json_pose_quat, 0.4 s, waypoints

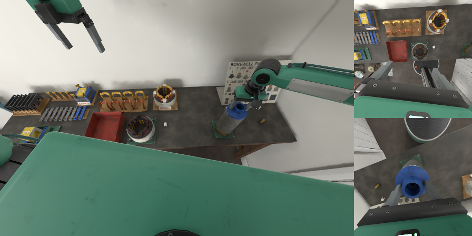R 511 -232 258, -1 0 -100, -7 100 0, 64. L 460 385 525, 0 0 -100, 0 -100 0, 110. Base. Camera 121 12 742, 49 9 -86, 18 -98 0
{"right": {"position": [0.511, -0.232, 0.258], "rotation": [0.003, 0.033, -0.999, 0.002], "gripper": 0.064}, "left": {"position": [0.460, 0.385, 0.525], "rotation": [0.001, 1.000, 0.000, -0.001], "gripper": 0.110}, "base": [0.000, 0.000, 0.000]}

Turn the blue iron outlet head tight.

{"right": {"position": [0.511, -0.233, 0.258], "rotation": [0.006, 0.457, -0.889, -0.002]}, "left": {"rotation": [0.001, 1.000, 0.000, 0.000]}}
